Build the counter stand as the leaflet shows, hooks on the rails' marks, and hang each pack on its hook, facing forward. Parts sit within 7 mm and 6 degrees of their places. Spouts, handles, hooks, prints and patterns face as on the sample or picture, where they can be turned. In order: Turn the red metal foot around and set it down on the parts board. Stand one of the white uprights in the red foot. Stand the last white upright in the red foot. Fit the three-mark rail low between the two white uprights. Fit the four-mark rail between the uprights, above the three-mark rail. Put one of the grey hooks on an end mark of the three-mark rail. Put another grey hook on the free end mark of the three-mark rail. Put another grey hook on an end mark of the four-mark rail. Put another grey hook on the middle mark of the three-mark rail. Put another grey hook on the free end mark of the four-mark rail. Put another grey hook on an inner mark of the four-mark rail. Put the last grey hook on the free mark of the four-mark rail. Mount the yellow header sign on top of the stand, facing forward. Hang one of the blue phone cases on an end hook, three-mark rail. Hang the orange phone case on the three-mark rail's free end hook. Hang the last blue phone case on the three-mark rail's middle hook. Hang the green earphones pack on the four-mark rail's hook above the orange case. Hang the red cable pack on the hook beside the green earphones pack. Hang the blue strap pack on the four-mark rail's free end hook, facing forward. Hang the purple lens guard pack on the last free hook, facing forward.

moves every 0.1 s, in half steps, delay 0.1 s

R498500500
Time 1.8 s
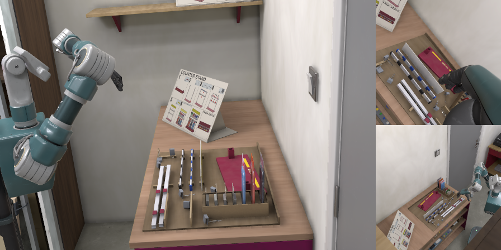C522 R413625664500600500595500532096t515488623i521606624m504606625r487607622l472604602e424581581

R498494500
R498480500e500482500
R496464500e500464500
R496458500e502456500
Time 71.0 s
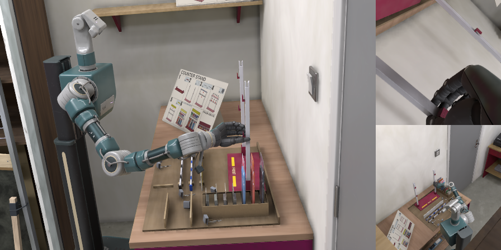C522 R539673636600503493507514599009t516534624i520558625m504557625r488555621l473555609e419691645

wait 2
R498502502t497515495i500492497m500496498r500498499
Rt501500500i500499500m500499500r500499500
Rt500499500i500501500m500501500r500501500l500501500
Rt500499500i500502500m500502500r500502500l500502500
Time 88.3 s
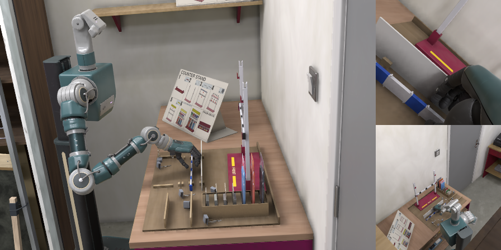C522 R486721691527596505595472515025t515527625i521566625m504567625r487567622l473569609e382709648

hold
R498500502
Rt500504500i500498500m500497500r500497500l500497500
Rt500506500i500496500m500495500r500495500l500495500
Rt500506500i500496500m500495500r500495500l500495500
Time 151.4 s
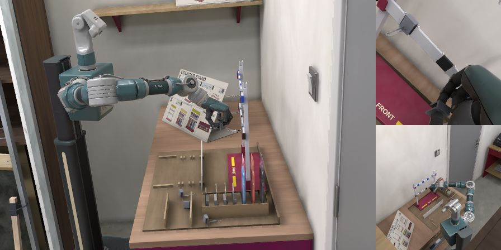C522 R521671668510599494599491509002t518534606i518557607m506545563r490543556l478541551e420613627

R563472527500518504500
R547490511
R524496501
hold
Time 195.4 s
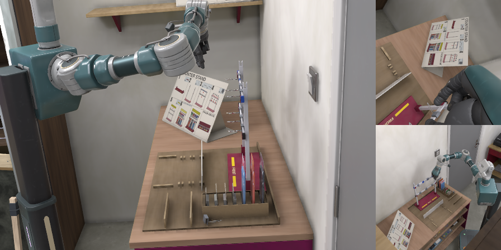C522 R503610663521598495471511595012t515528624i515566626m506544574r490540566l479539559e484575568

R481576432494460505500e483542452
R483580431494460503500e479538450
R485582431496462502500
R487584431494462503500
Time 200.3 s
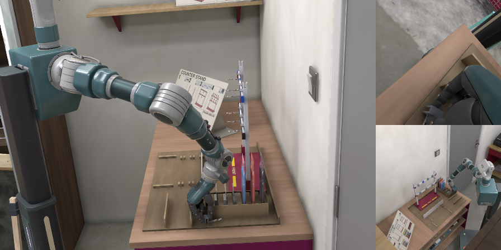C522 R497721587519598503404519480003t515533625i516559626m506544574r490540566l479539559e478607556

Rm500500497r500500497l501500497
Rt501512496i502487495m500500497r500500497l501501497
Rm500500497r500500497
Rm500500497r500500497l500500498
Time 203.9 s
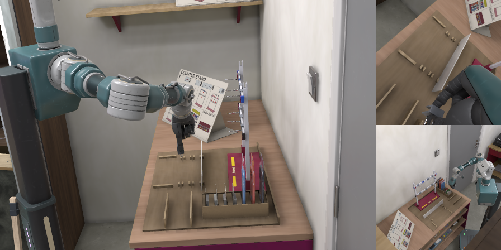C522 R480667615500598481498519598001t515535624i516557625m506546563r490543556l478542551e454592529

hold
hold
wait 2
R496500500
Re498510498
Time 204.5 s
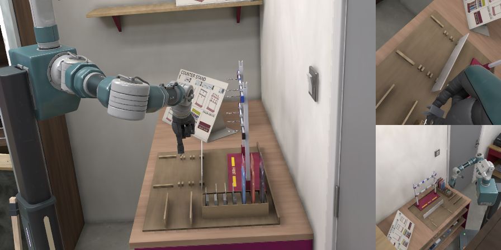C522 R480667615500598481498519598001t515535624i516557625m506546563r490543556l478542551e454592529

hold
hold
R496500500498500500500
R501492508498508500500
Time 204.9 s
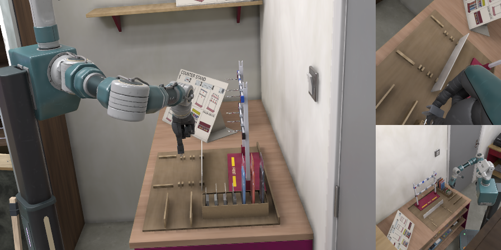C522 R480667615500598481498519598001t515535624i516557625m506546563r490543556l478542551e454593529

R507478525498524500500
R512468539498534500500
R517464544498538498500
R519464546498540500500
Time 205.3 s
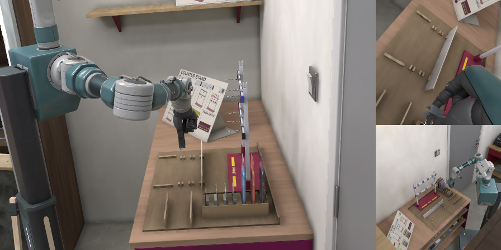C522 R482662620496598479515521597001t515535624i516557625m506546563r490543556l478542551e457593531

R521466546498540500500
R523466546498538500500t502512497i502487496
R525464548498538500500
R527464549498540500500
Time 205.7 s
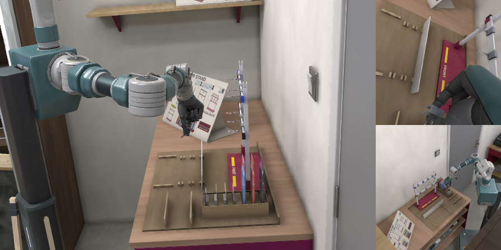C522 R487655630490597480541522588001t515535624i516558626m506546563r490543556l478542551e465594537

R530464551498540500500
R530464551500538500500
R532464553500538500500
R534466553498538500500
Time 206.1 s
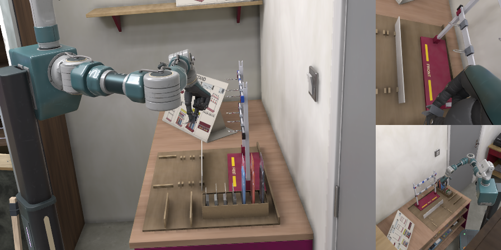C522 R494648641485597482564523573001t515536624i516558626m506545563r490543556l478542551e474594548

R538466556498538500500
R540466558498538500500
R540464558498540502500
R542464558500540502500e527454569
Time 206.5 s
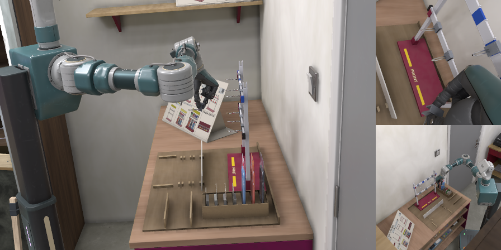C522 R503641653480597486582525552001t515536624i516558626m506545563r490543556l478542551e483593562

R545464560500538500500
R547462561500538500500
R547466563498538502500
R553466563498538500500
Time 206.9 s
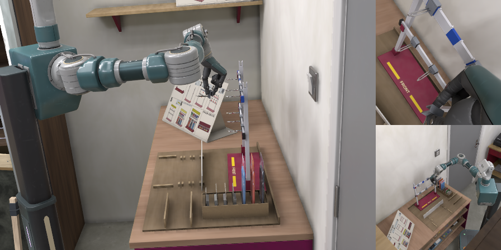C522 R513634665475596492593526527001t515536624i516558626m506545563r490543556l478542551e489585578

R553466565500538500500
R557468560500536500500e505480588
R564470554500532502500e502482590
R564476537500524500500e498488573
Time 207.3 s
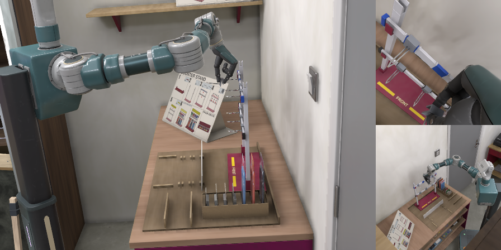C522 R525627679472596498596528502001t515536624i516558626m506545563r490543556l478542551e491582597

R556488516500514498500
R536496502
R514500497
hold
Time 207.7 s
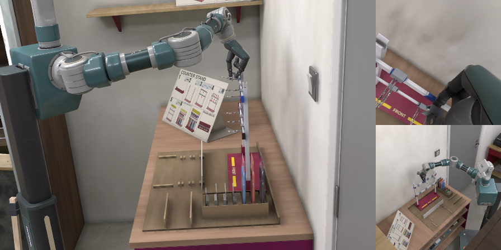C522 R536625682472596501596528493001t515536624i516558626m506545563r490543556l478542551e490580607

R496498500
hold
hold
R502500502500500496500
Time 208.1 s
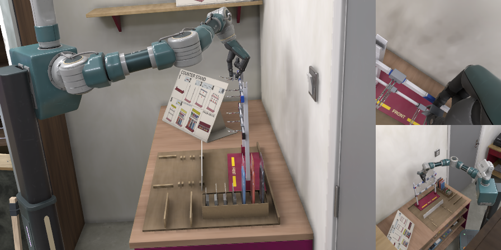C522 R536625682473596501596527493001t515536624i516558626m506545563r490543556l478542551e490580608

R506500501499502492500
R512500503501502486500
R514498502500502484500
R512500501501502486500
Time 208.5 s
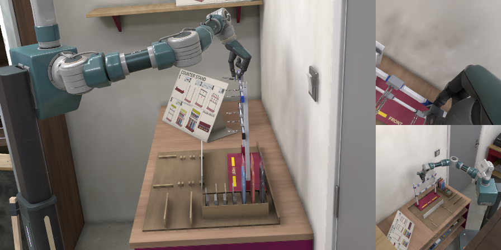C522 R539626683480598501598520492001t515536624i516558626m506545563r490543556l478542551e490580608

R508504501499502488500
R504514502499502492500
R498520500
R494522501500500498500
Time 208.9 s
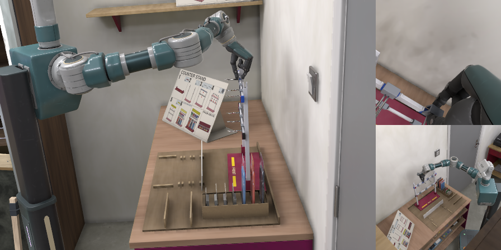C522 R541628683486599501599514491001t515536624i516558626m506545563r490543556l478542551e490581608

R494520499500500496500
R494514501
R496504500
hold
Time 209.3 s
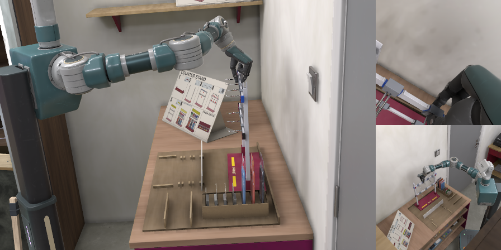C522 R541631683488599500599512491001t515536624i516558626m506545563r490543556l478542551e491583607

hold
Rt501507498i502492497
Rt500501500i500499500
Rt500499500i500501500
Rt500498500i499501500
Rt500498500i500502500
Rt500498500i499503500
Rt500494500i499507500m500499503r500499502l500499502
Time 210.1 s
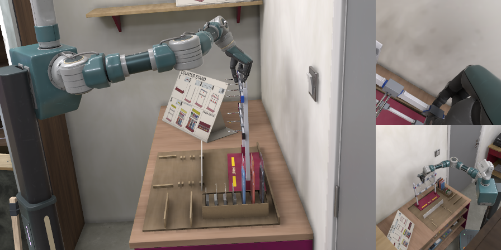C522 R541631683488599500599512491005t515533625i516560626m506546563r490543556l478542551e491583607

Rt500496500m500500504r500499504l500499503
Ri500503500m500499507r500497505l501498506
Rm500500504r500499506l500499504
Ri500499499m500498505
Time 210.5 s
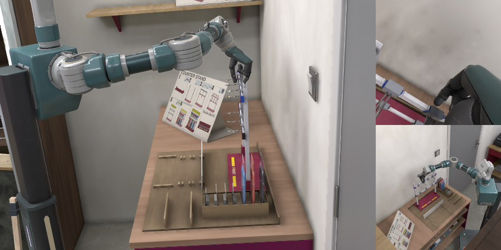C522 R541631683488599500599512491012t515529625i515566626m507545567r490541560l478540554e491583607

Rm500499504r500501503l500500502
R496492500r500500502
R496480500m500500502r500500502
R490466501l501500502
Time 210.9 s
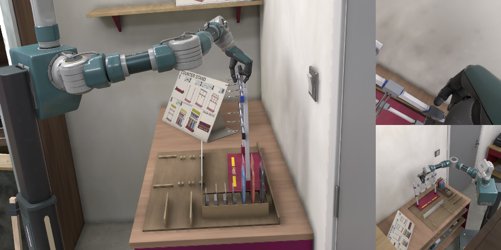C522 R541631683488599500599512491011t515528625i515565625m507543573r490541564l478540557e491582607

R476458501e496476496
R464462500
R460474500l500499501
R468488501
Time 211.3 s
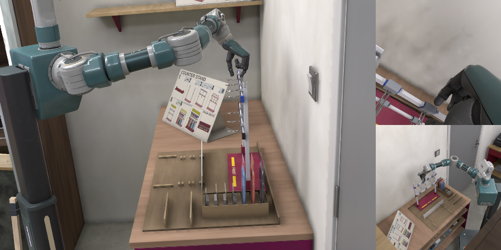C522 R537624683488599501599512491011t515528625i515565625m507543574r490541566l479540559e490578606

R482496500
R492498501
hold
hold
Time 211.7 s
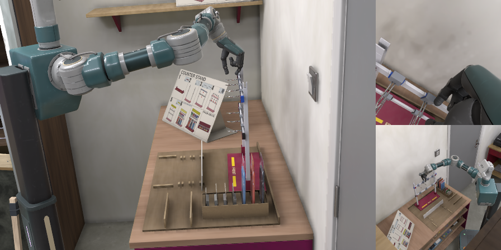C522 R533622683488599501599512491011t515528625i515565625m507543574r490541566l479539560e490578605

Rt500499500i500501501m499501501
Rt500493501i500510502m499501508r500499502
Rt500479502i501521502m498508528r500497518l501498510
Rt500471501i504530500m498534546r497520548l500505533
Rt501470498i504526498m497556541r496550553l496534547
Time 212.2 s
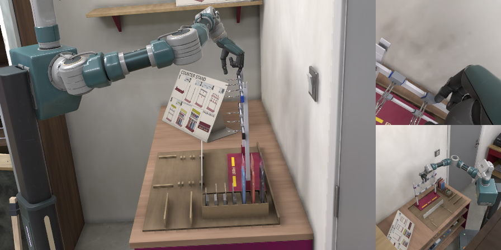C522 R533622683488599501599512491024t515521626i515576627m506544585r490538571l479538562e490578605

Rt500478496i505519496m499554521r497562534l490562532
Rm501527504r500544509l493554511
Rm501512499r501519499l498530496
Rr501511498l501511495
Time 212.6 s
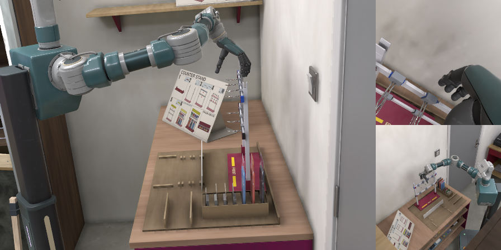C522 R533622683488599501599512491096t515490624i521604624m503602625r487596623l471591608e490578605

Ri500501500m500504500r500507499l501507496
Rl500505497
hold
hold
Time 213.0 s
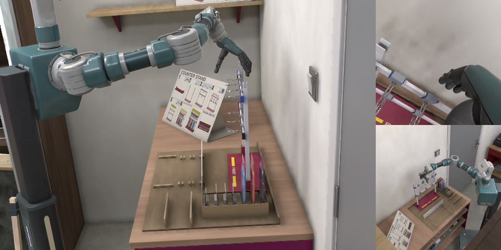C522 R533622683488599501599512491096t515488623i521606624m504606625r487607622l473602604e490578605

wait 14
R486498501500494500500t500505501i500496501m500499500r500499500l500498501
R474498501500486500500t500512501i500489501m500493500r500493500l500494503
R458496502500476500500t500516501i500484501m500488500r500488500l500490505
R446496502500468502500t500514500i500487500m500488500r500488500l500489504
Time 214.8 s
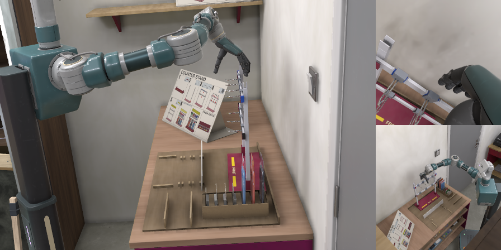C522 R531622683488599500599512496095t515493624i521601625m504604625r488605622l473599605e490578604

R440496502500462502500t500513500i500488500m500488500r500488500l500488502
R438498505500460502500t500514500i500487500m500488500r500488500l500490501
R440498504500460500500t500514500i500487500m500488500r500488500l500489500
R442500504498460500500t500512500i500488500m500488500r500488500l500489500
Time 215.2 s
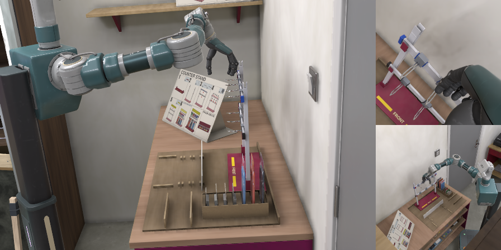C522 R520622683487599497597513521060t515511624i521583625m504588625r488588622l473583609e490578597

R442502504498460502500t500509500i500488500m500488500r500488500l500489500e500502478
R444504504500462502500t500508500i500495500m500488500r500488500l500496500e498498482
R448504504500462502500t500502500i500495500m500490500r500493500l500496500e498502482
R450506503500460502500t500502500m500495500r500495500
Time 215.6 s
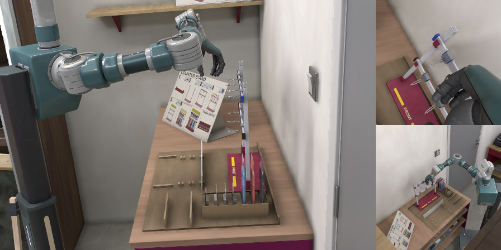C522 R509622684488599493587514547032t515524624i521569625m504573625r488573622l473571609e490579593

R454508503500460502500i500499500m500500499r500497500
R454512503500462500500t501506499i500497500m500500499
R456512503498462500500t501500500i500499500m500500501
R458514502498460500500t500504499i500497499m500498500
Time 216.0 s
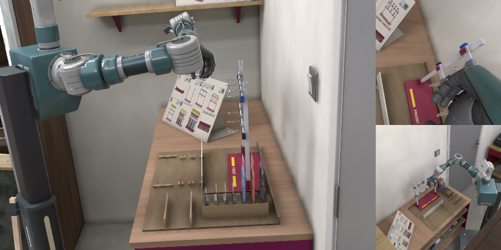C522 R500624684490599489570515570026t515527624i521567625m504568624r488568622l473569609e490581590

R460516504498460502500t499499500i500501500m500499500
R462518504500462502500m500499500
R464518504500462500500t500498501
R466520502500460500500e501512492
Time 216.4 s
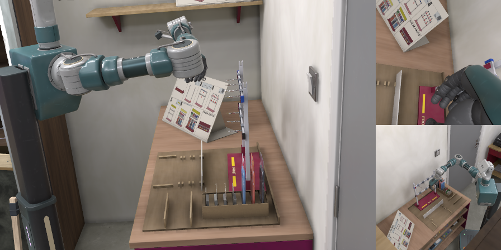C522 R492628685493599486548516586023t515528624i521566625m504567625r488567622l473569609e490583589

R470522501498460500500e501512494
R472524503498462500500e500510502
R474528503498462500500
R476526503500460500500
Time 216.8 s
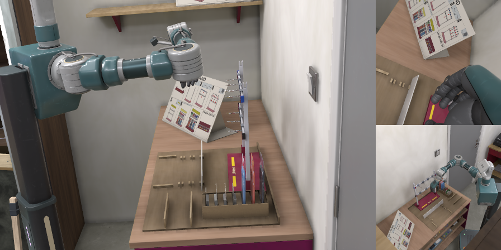C522 R486633685497599483521517596025t515527625i521566625m504567625r488567622l473569609e491586588

R478528502500460500500
R480530502498464500500
R486520501498478500500
R492506501500492500500
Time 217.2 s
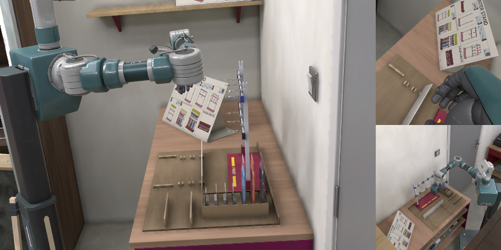C522 R482639685502598482494518598025t515527625i521566625m504567625r488567622l473569609e491590589

hold
hold
R498500500500500500500
hold
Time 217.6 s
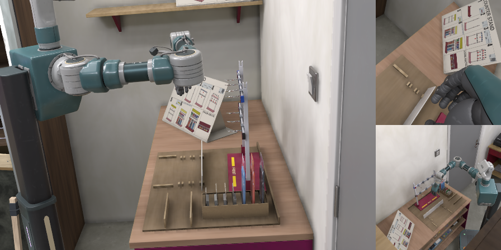C522 R482639685502598482490518598025t515527625i521566625m504567625r488567622l473569609e491590589

R494508501500492500500
R488520501498476500500
R486532501498464500500
R488538501500460500500
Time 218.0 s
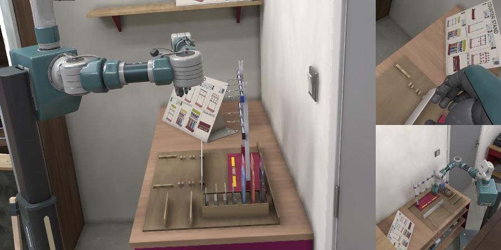C522 R481641685503598482483518597025t515527625i521566625m504567625r488567622l473569609e491591590

R492540501500462498500
R492540501500462498500e501514512
R492542501498460500500e500518520
R496544500498460500500e500522520
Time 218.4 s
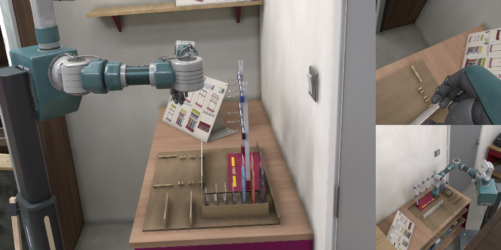C522 R480650685509598483457519588025t515527625i521566625m504567625r488567622l473569609e491596593

R500546500500460498500
R502550500500460498500
R504546502500462498500
R504550502500462498500
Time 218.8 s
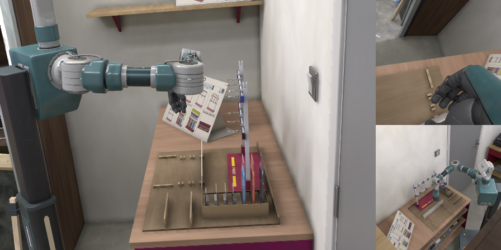C522 R481659686514598486433520572025t515527625i521566625m504567625r488567622l473569609e491601597

R506552499500460498500
R510554499500460500500
R514556499500460498500
R514558501500460498500
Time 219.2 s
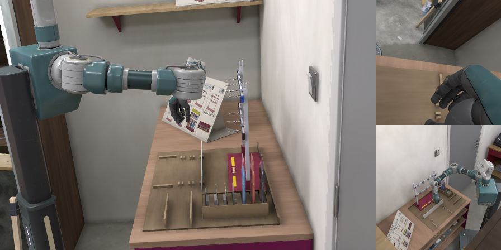C522 R483671686517598490416520550025t515527625i521566625m504567625r488567622l473569609e490607602

R516560500500462498500e494522535
R518560500500462498500
R522562500500460498500
R524564497500460498500
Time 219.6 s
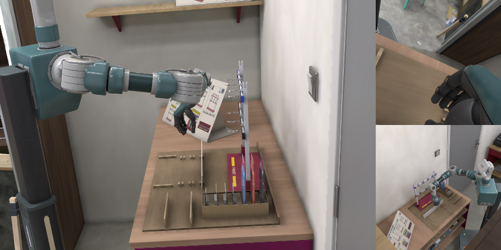C522 R487683686520598495405521525025t515527625i521566625m504567625r488567622l473569609e489612609

R526564497500462498500
R524562499500462498500
R520554500500468498500
R514540501502476498500
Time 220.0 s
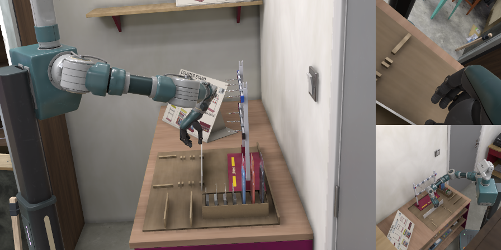C522 R493697686521598500402521497025t515527625i521566625m504567625r488567622l473569609e486618617

R508524499500484498500
hold
R498500500
hold
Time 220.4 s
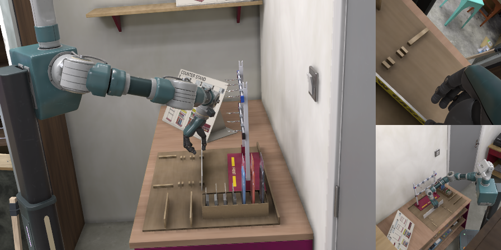C522 R496703686522598503404522485025t515527625i521566625m504567625r488567622l473569609e484621621

hold
hold
hold
R498496500
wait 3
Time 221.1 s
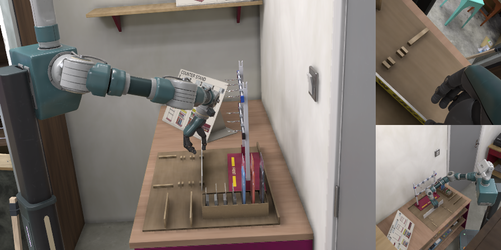C522 R496702686522597503404522485025t515527625i521566625m504567625r488567622l473569609e484621621

R502514498
R508528497
R508540497e488514517
R506542497
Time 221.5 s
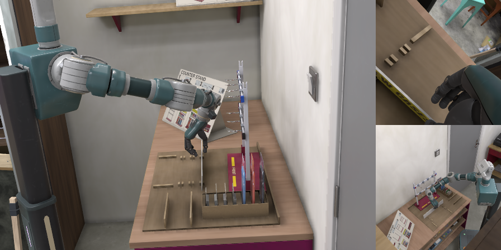C522 R497706685522597503404522485025t515527625i521566625m504567625r488567622l473569609e483622622

R502540500
R498532500
R496518500
hold
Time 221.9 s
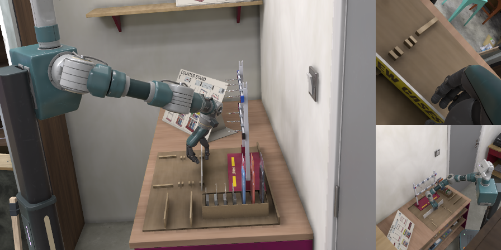C522 R498714685522598503404522485025t515527625i521566625m504567625r488567622l473569609e480626626

hold
Rt500504500i500498500m500497500r500497500l500497500
Rt500506500i500495500m500495500r500495500l500495500
Rm500495500r500495500l500495500
Rt500505500i500495500m500495500r500495500l500495500
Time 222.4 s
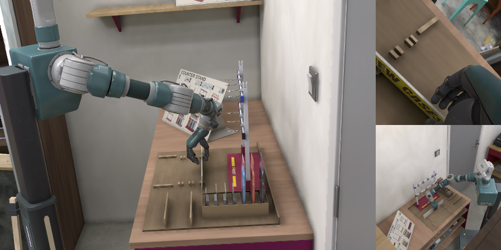C522 R498714685522597503404522485020t515530625i521564625m504564625r488565622l472566609e480626626

Rt500505500i500495500m500495500r500495500l500495500
Rt500505500i500495500m500495500r500495500l500495500
Rt500505500i500495500m500495500r500495500l500494500
Rt500505500i500495500m500495500r500495500l500494500
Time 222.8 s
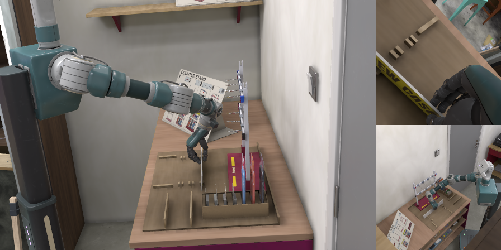C522 R498714685522597503404522485007t515536625i521558625m504558625r488558622l472560609e480626626

Rt500505500i500499500m500495500r500495500l500494500
Rt500504498i500497498m500499499r500494500l500495500
Rt501512495i499493497m500499498
Rt502518492i499489496m500496497
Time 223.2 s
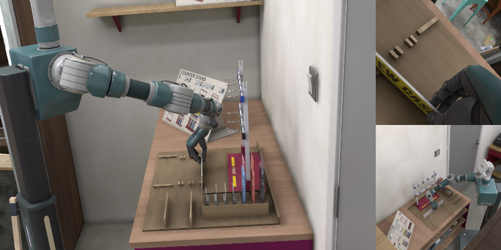C522 R498714685522597503404522485002t515539625i521557626m504554626r488552622l472553610e480626626

Rt502519492i499488496
Rr501497498
hold
Rt501517493i500488495
